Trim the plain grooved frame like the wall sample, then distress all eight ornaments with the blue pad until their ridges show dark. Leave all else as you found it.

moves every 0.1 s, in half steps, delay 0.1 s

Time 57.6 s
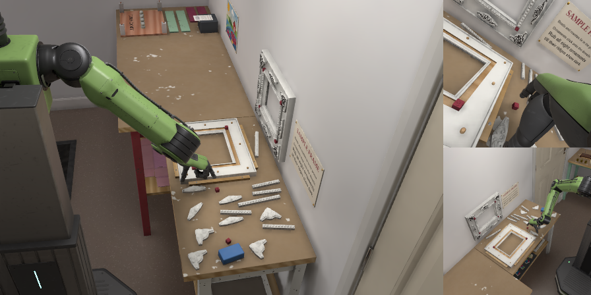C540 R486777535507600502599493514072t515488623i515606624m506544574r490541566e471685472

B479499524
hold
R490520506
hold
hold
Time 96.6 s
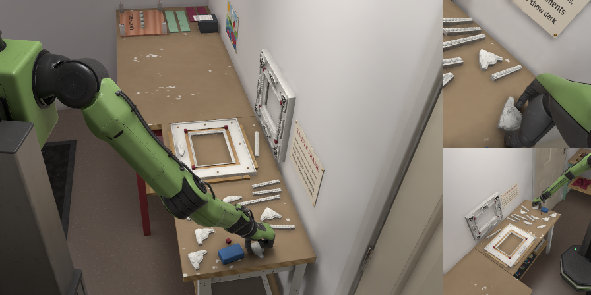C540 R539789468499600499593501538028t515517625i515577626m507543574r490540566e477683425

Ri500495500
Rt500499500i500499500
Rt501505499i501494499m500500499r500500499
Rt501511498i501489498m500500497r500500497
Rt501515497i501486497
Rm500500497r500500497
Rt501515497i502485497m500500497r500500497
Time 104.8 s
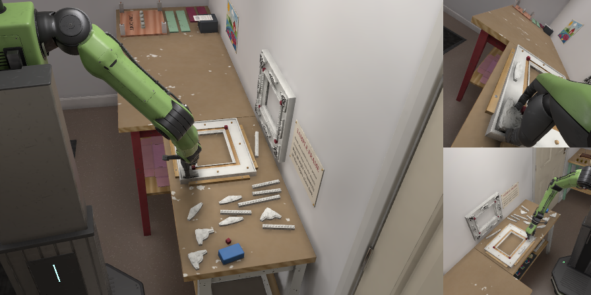C540 R476783551502600501498499600024t514520624i515574625m507544563r490542556e472675485

hold
R500500500t501510499i501488498m500501500r500501500
Rt500503500i500496500m500501500r500501500
Rt500499500i500501500m500499500r500499500
R498498501t500498500i500502500m500499500r500499500
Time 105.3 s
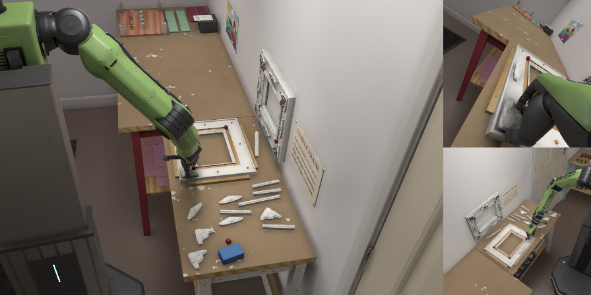C540 R476783551502600501498499600026t515519624i515575626m507545563r490543556e472675485

Rt500497500i500503500
R500496500t500496500i500504500
R500492500498500501500t500496500i500504500m500500505r500499504
R500484500m500499507r500499505
R500480500497500503500m500500509r500500507
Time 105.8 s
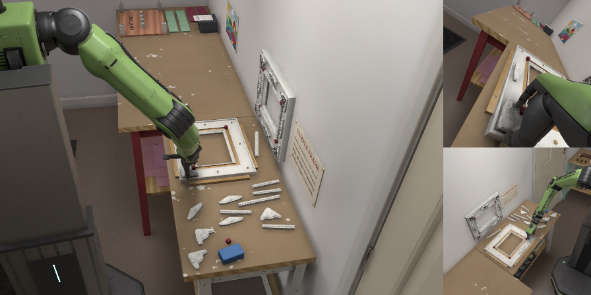C540 R476781551501600500498500600032t514514624i515580626m507543568r490541560e474673485

R500478500r500499506
R498486501499500503500t501499500m500500504r500499505
R500494500
hold
hold
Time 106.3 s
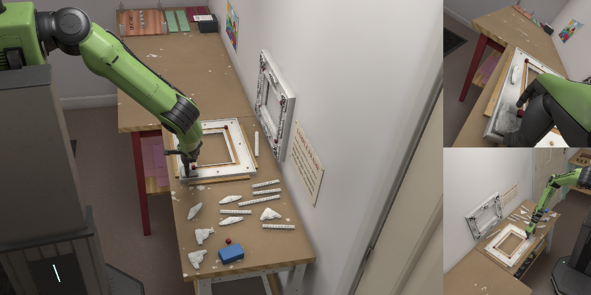C540 R476778551500600499498501600033t515513624i515580626m507543574r490540566e476670486

Ri500501500
Rt516506501i501510499m499501506r500500501
Rt542529493i503530495m498512533r500499515
Rt553552477i506547485m497555551r497525547
Rt538568460i508550474m498599529r493576548
Rt506566454i509532479m500598496r493598521
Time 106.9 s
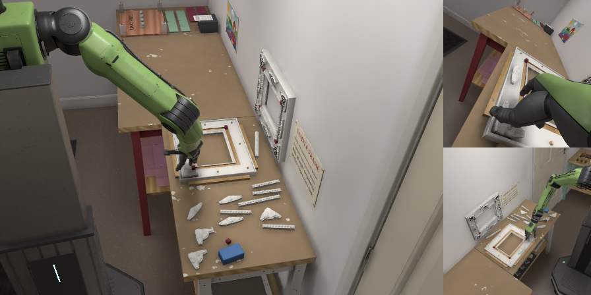C540 R476778551500600499498501600038t574570597i522632608m503614625r486583621e476670486

Rt484546467i506516486m501561476r495584486
Rt484522484i503504497m501514491r499532485
Rt493502500i498494507m500493506r500507493
Rt498486510i491463525m499455521r501476514
Rt490471515i490430528m500412502r504433512
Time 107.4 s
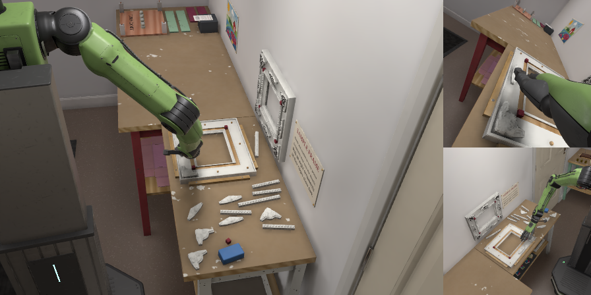C540 R476778551500600499498501600020t558599578i523632609m504636616r483634607e476670486

Rt477459510i494419516m502407465r506407479
Rt468456497i499444503m503439454r506426453
Rt476469493i501475497m502480466r503466451
Rt486484494i500494499
Rt494493497i500497499m500499494r500500492
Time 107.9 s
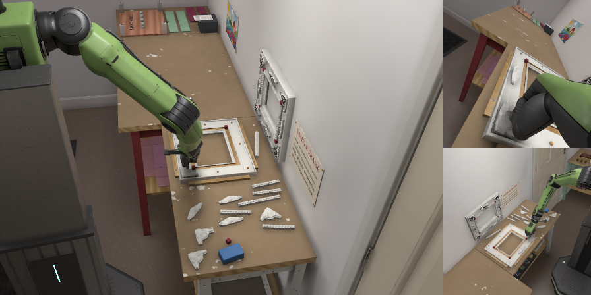C540 R476778551500600499498501600000t524548581i516554626m506544579r490540568e476670486

R498500501t497496499i500496499m500500495r500500497
R497506499500502500500t498497499i501495499
R495514498i501496499m500500498
R497516497502502499500
R497514499501502497500
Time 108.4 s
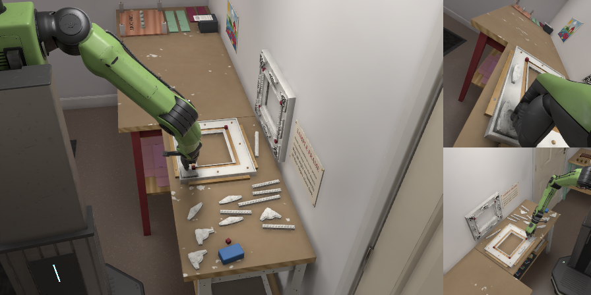C540 R476780551500600500499500600000t521544580i518548624m506544575r490540566e474673485

R499512498
R499514498
R499518496500502500500i499503501
R500520494i499503501
R499520492500502500500
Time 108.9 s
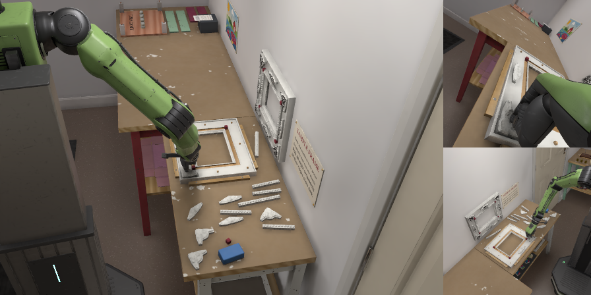C540 R476782552501600502500498600000t521544580i518543623m506543574r490540566e473675486

Ri499506502
hold
Ri498508503
hold
Ri498509503
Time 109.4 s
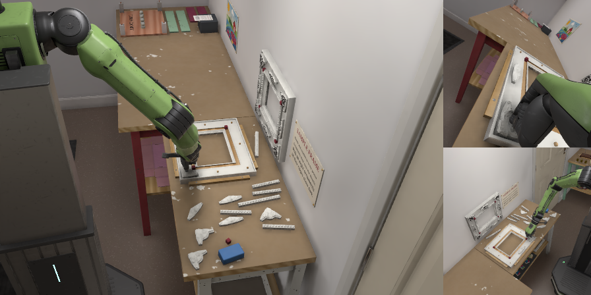C540 R476782552501600502500498600000t521544580i518542622m506543574r490540566e473675486

R498516488i498511504
R499498496498500501500
R499482504496500501500i498510503
R501482510i498509503
R499488504i500499500
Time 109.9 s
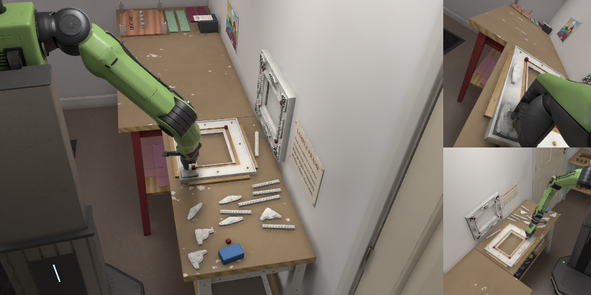C540 R476779553500600500500500600000t521544580i516555626m506543574r490540566e475672486

Ri501495499
Ri501494498
hold
hold
Rt500500502i500503501
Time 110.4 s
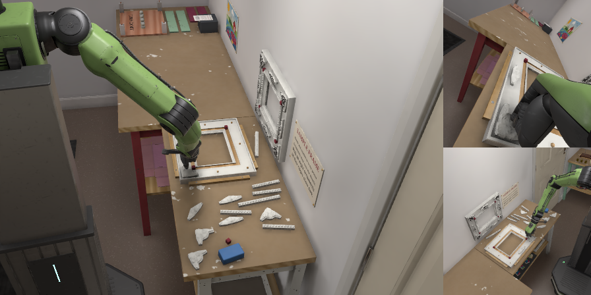C540 R476779552500600500500500600000t521544580i517548624m506543574r490540566e475671486

Rt499498517i499517504m499501511
Rt497481538i500538504m499512533
Rt495458542i502549500m499542548
Rt495447527i506540497m500555539
Ri505524495m501550518
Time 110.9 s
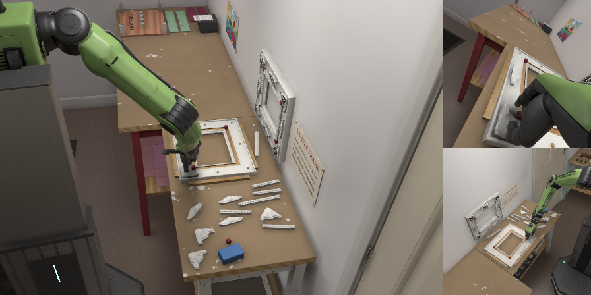C540 R476779552500600500500500600063t516509625i519596627m505577623r490540566e475671486

Rt499479497i504510497m501528502
Rt500492498i503504498m501512499
Rt500497499
hold
hold
R501488502499498503500t500510502i500498500m500494501
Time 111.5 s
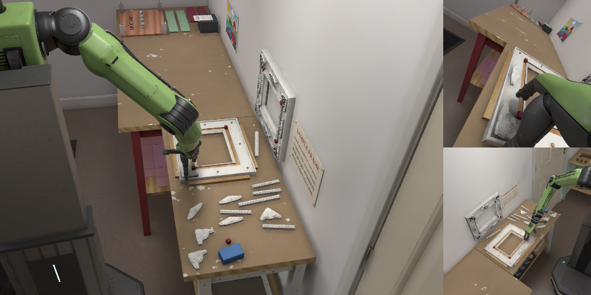C540 R476779552500600500500500600096t515488623i524602626m506606625r490540566e475671486

R502476499497498503500t500517502i500491500m500487501
R505462490493496504500t500516501m500488500
R504460475490492508500t500511500m500489500
R507474447489488510500t499510500i500494499m500489500
R508494425491488511500i500490500m500488500
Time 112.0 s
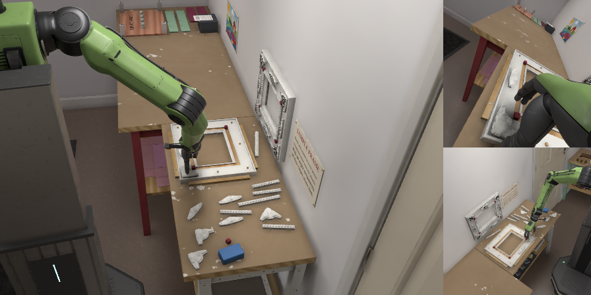C540 R477771547495600494494506600068t515507625i524591626m506590626r490540566e483660488

R507514430t500506500i500490500m500495500
R503526453503498501500i500497500m500495500
R498522477i500496500
Rt500502500i500499500m500496500
Rt499500500i500497500m500499500
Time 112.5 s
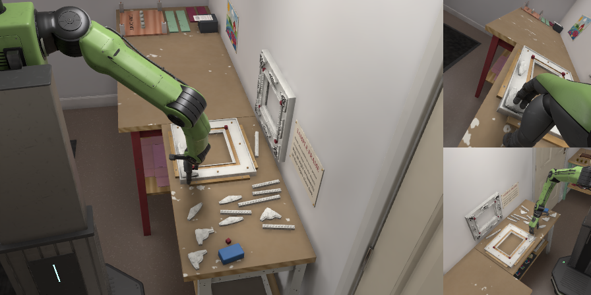C540 R478775536493600493491506599053t515513625i524582626m506581626r490540566e480662482

hold
hold
B494500502
B483500504
B469500507
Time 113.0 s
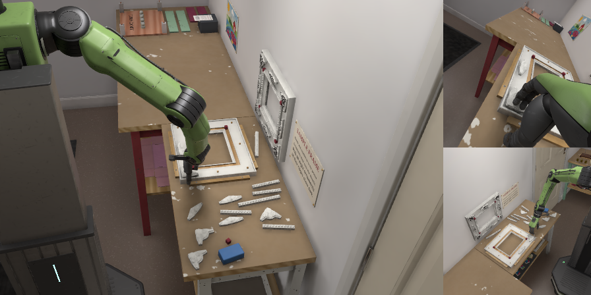C540 R478775536493599493491507599052t515513625i524580626m506580626r490540566e481662480

B457500510
B447499513
B439499516
B434499516
R500500500 B432499515
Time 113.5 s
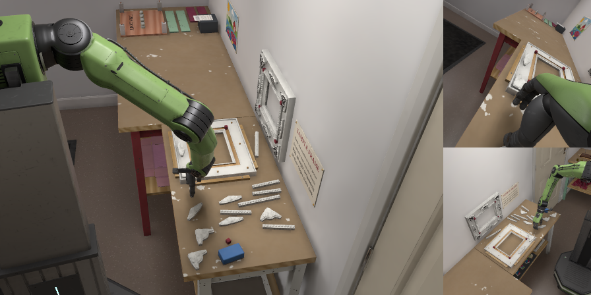C540 R483775516493599493487506599052t515513625i524580626m506580626r490540566e489662459

B433499516
B436499515
B442499514
B450499512
B460499510
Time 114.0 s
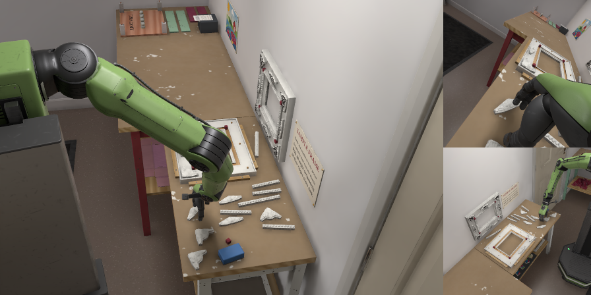C540 R490775490493600493481506598052t515513625i524580626m506580626r490540566e499662435

B471500506
B484500503
R498500502500500500500
hold
R497500505
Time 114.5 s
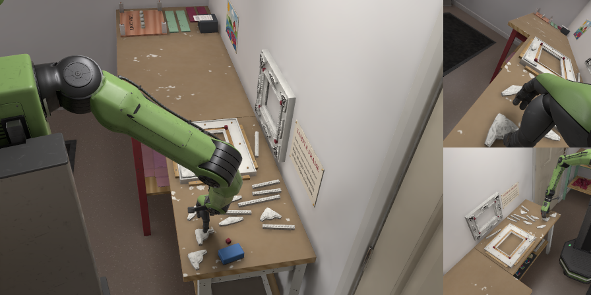C540 R493775482493599493480506598052t515513625i524580626m506580626r490540566e502662429

hold
hold
hold
R505530495507500494500
R508558492512498489500
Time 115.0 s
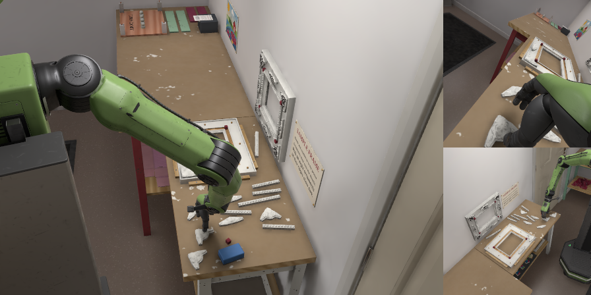C540 R493775482494600493479506598052t515513625i524580626m506580626r490540566e500664428

R505550493510500490500t501500500
R502520498503500495500
hold
R500500500
hold
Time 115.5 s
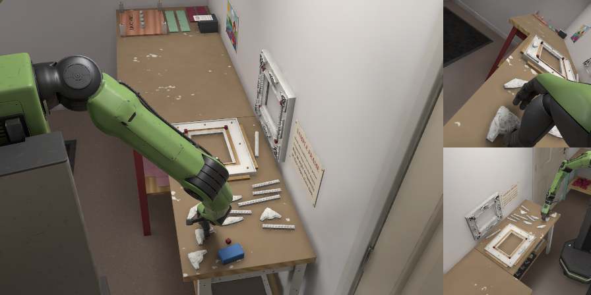C540 R494784482499600498479502598052t515513625i524580626m506580626r490540566e495671426

R500508502502500500500
R498516502504500499500
R498518500503500497500
R498516500
R500512500502500498500
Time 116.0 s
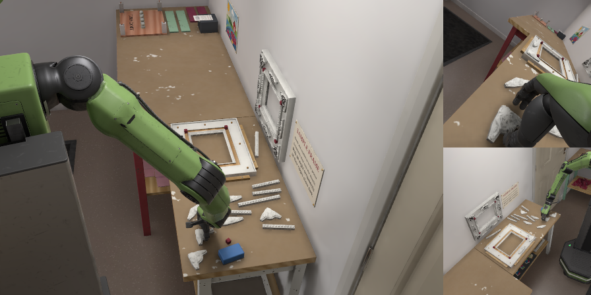C540 R494786482500600500479500598052t515513625i524580626m506580626r490540566e492675426

R500510500t500504500i500495500m500495500
Rt500505500m500494500
R498504500i500495500
R500502500500500500500t500505500i500494500m500494500
Rt500504500i500494500m500494500
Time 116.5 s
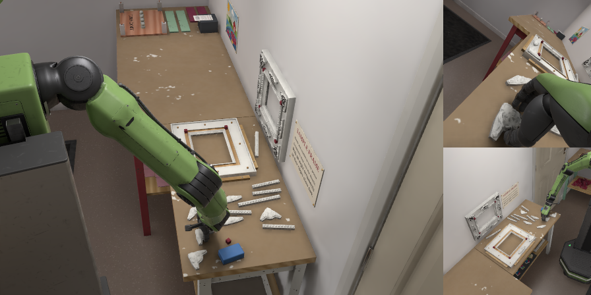C540 R494788482501600501480499598041t515518625i524575626m506574626r490540566e491677426

R500500500t500499500i500498500m500494500
Rt500504499i500497499m500498499
Rt500512498i500495499m500497498r500501498
Rt501520496i499492498m500495497r500500497
Rt501519496m500493497
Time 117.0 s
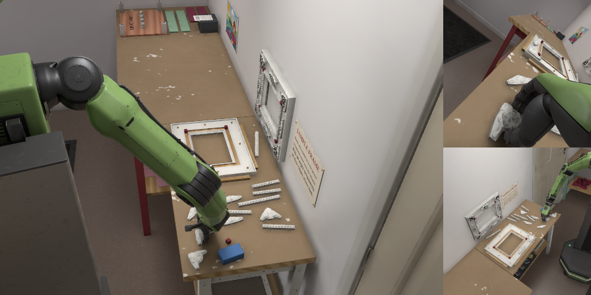C540 R494788482501600501480499598038t515519624i524572626m506571625r490540565e491677426

Rt502519496i499490498m500492498r500500497
Rr500500497
hold
Rr500501497
R500498500
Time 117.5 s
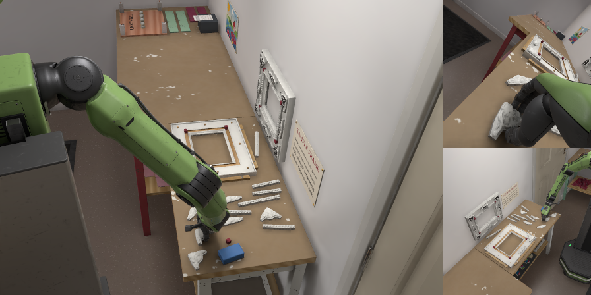C540 R494788482501600501480499598037t515520624i524572626m506571625r490540561e491677426

R500486500498502502500
R500472502495502503500r500501497
R502448508489504505500
R501430516485506505500
R500422539482512502500r500501499
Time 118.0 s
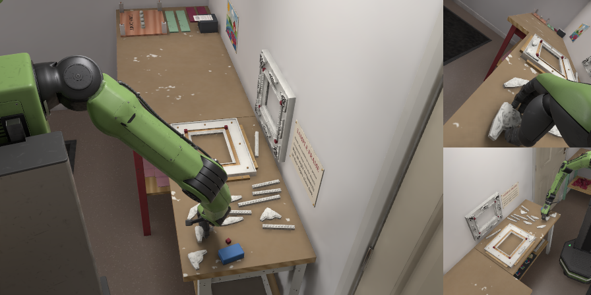C540 R495781483498600496482504598037t515520624i524572626m506571625r490542557e499666428

R501428559483518498500
R500442576490526494500
R499458580498532490500
R499468580506534489500
R501470580510534490500
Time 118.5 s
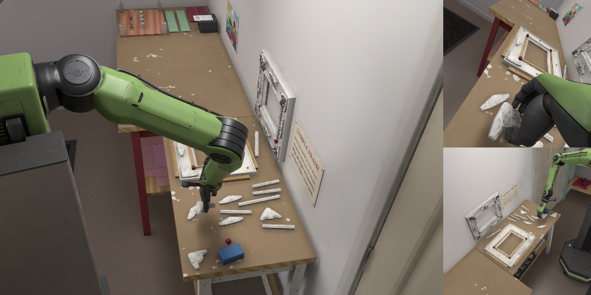C540 R495765501501599488506512599037t515520624i524572626m506571625r490543556e507654443

R503472579512534491500
R501474582514532491500
R498476582516532490500
R494476583517532492500
R490476584517532492500
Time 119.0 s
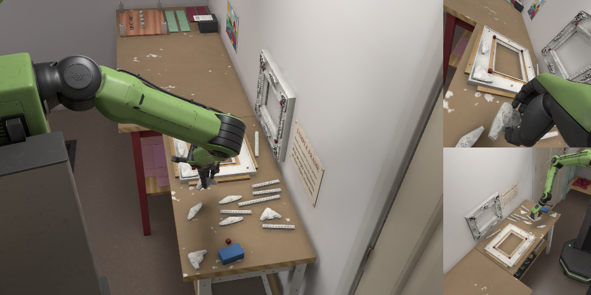C540 R495758522507600500536498593037t515520624i524572626m506571625r490543556e504661448

R491478588515532493500
R491478592513534493500
R492478596509534494500
R491478598505536495500
R491476598502536498500t503518497
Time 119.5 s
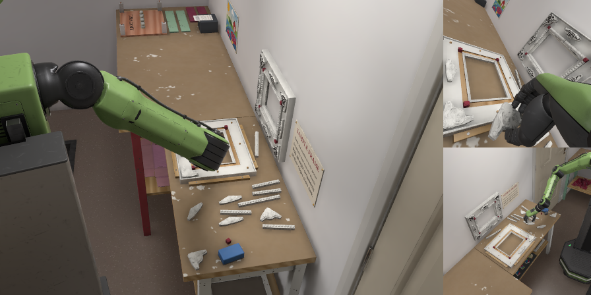C540 R493754543513599506559487580037t515520624i524572626m506571625r490543556e491678458

R491476598498536502500
R494476593497534505500
R496480577495528507500
R498482558495522507500
R499488531499512504500
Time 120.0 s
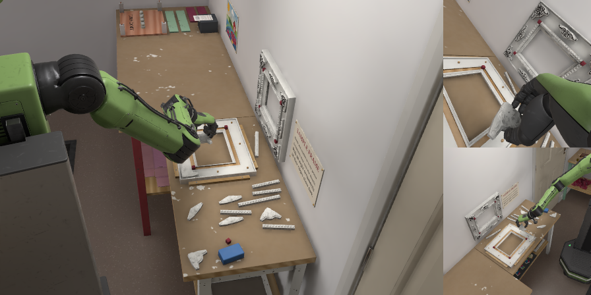C540 R491749565510599499580492560037t517520625i524572626m506571625r490543556e473685480

R500492510500504502500
hold
hold
hold
hold
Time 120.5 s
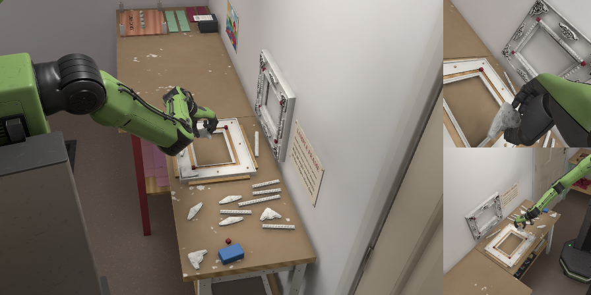C540 R491748568509600499582493557037t517520625i524572626m506571625r490543556e472685481

Rt500518496i499489498 B502500499
B508500496
B518500492
B528500487
B537499483
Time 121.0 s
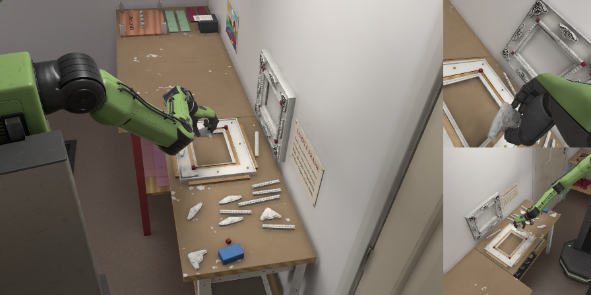C540 R492748570509600499583493556037t516520625i524572626m506571625r490543556e471685486

B545499478
R500502502 B553499476
B559499474
B564498470
B568498468
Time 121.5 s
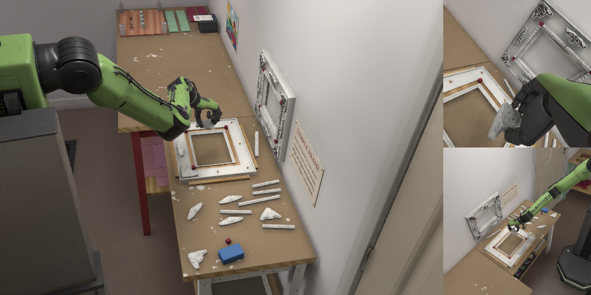C540 R495748586509600498587493549037t516520625i524572626m506571625r490543556e468685504

B571498468
B574498468
B573497466
B572498467
B569498470
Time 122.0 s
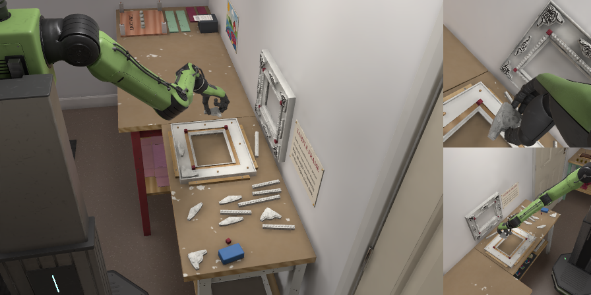C540 R504748608509600497592493538037t516520625i524572626m506571625r490543556e466685530

B566498472
B562498472
B556498476
B548499479
B540499483
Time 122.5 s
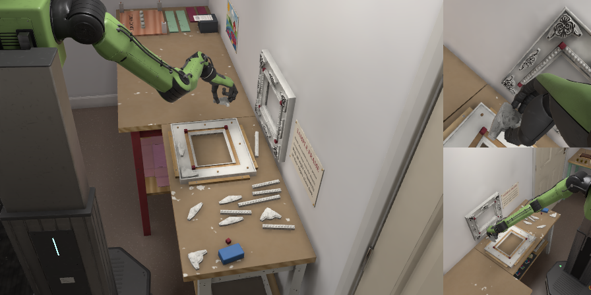C540 R513749628508600496596493528037t516520625i524572626m506571625r490543556e467685552

R498496497 B531499486
B522499490
B512499495
hold
hold
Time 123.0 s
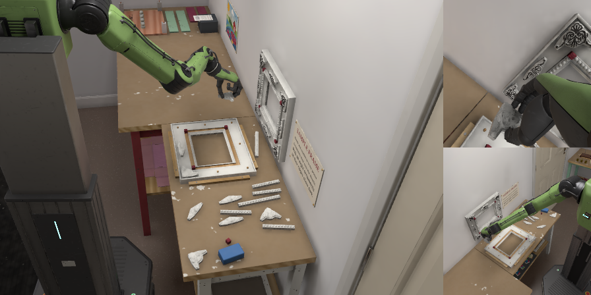C540 R515748634508600495597493525037t516520625i524572626m506571625r490543556e467685559

hold
hold
hold
hold
R500502500 B500500500
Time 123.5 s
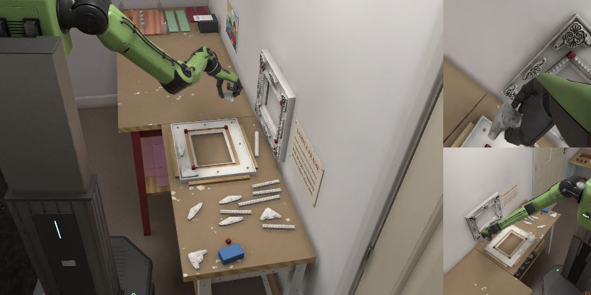C540 R515748634508600496597493525037t516520625i524572626m506571625r490543556e467685559

R499514498e500514500
R499530498e500532500
R498548501e498544501
R499556503e498548504
R499554503e497548502
